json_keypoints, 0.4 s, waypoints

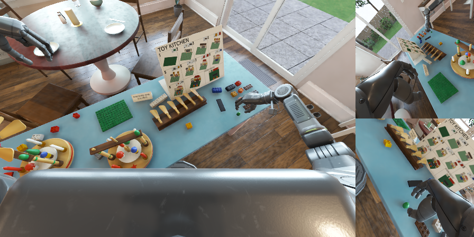R 457 -382 61, 0 1 -100, 52 86 0, 35, tips 15 22 124, 24 71 125, 6 72 125, -10 40 66, -22 39 59. L 432 468 422, 0 0 -100, -42 91 0, 44, tips 15 -17 124, 24 -76 125, 6 -76 126, -10 -40 66, -21 -39 60. Base. Head 0 62. Camera 57 0 705, 47 0 -88, 0 -100 0
{"right": {"points": [457.3, -383.0, 180.8, 442.6, -405.4, 60.7, 470.9, -358.8, 60.9], "thumb": [15.1, 22.0, 124.1], "index": [23.6, 71.3, 125.1], "middle": [5.9, 71.8, 125.1], "ring": [-9.6, 40.2, 65.6], "little": [-21.6, 39.1, 59.4]}, "left": {"points": [431.7, 468.9, 542.4, 418.2, 497.3, 422.3, 445.1, 439.6, 422.5], "thumb": [14.6, -17.1, 124.5], "index": [24.3, -75.6, 125.1], "middle": [6.1, -76.1, 125.6], "ring": [-9.6, -40.3, 65.6], "little": [-21.5, -38.8, 59.7]}, "base": [0.0, 0.0, 0.000], "head": [0.002, 1.083]}

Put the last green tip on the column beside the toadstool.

{"right": {"points": [457.4, -381.6, 148.9, 442.7, -404.6, 28.9, 471.5, -358.1, 28.9], "thumb": [15.2, 21.8, 124.1], "index": [23.6, 71.4, 125.1], "little": [-21.7, 39.4, 59.5]}, "left": {"points": [431.4, 469.3, 542.3, 417.9, 497.6, 422.2, 444.9, 439.8, 422.5], "thumb": [14.7, -16.5, 124.5], "index": [24.3, -75.3, 125.0], "middle": [6.0, -76.0, 125.6], "ring": [-9.7, -39.5, 65.4], "little": [-20.8, -39.5, 58.8]}, "base": [-0.1, -0.1, 0.000]}
